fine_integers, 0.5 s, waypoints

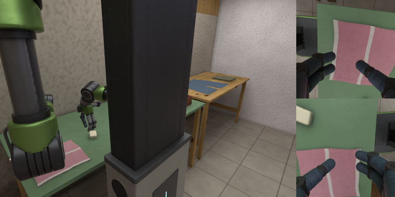R 420 -96 171, -1 0 -100, -100 -1 1, 34, tips 0 -26 146, 12 25 147, -12 25 147. L 420 124 171, -1 0 -100, 100 -1 -1, 34, tips 0 26 146, 12 -25 147, -12 -25 147. Base. Camera -395 333 665, 62 -70 -35, -75 -67 2
41999,-9637,17089,22276,-22067,-69,3428,0,-2650,14560,1152,2481,14673,-1151,2496,14660,42044,12368,17079,-22231,-22120,61,3417,0,2611,14578,1152,-2530,14683,-1151,-2503,14675,0,0,0

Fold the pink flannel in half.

42544,-9390,8160,22270,-22065,-60,3414,0,-2574,14555,1152,2421,14664,-1152,2436,14650,42584,12612,8166,-22235,-22123,71,3463,0,2676,14573,1151,-2479,14677,-1152,-2557,14669,0,0,0
